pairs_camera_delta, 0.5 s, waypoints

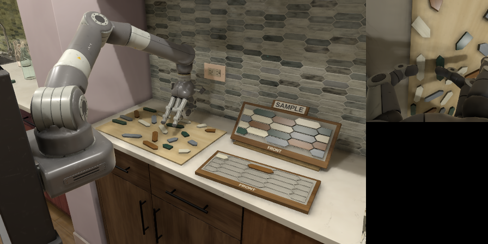R 6 -24 1393, 0 93 37, -54 31 -78, 37, tips 0 -32 158, 30 124 157, 0 29 160, -30 123 159. Base. Camera 620, -3 -90 -43

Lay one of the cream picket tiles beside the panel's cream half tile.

position x=-9 y=+2 z=+28 rotation rx=+1.0 ry=+0.1 rz=+0.0 grip=+1 thumb thumb_x=+0 thumb_y=-1 thumb_z=+1 index index_x=+0 index_y=-1 index_z=+0 middle middle_x=+0 middle_y=+0 middle_z=+0 ring ring_x=+0 ring_y=+3 ring_z=-3 | base forward=+0 left=+0 turn_left=+0.0
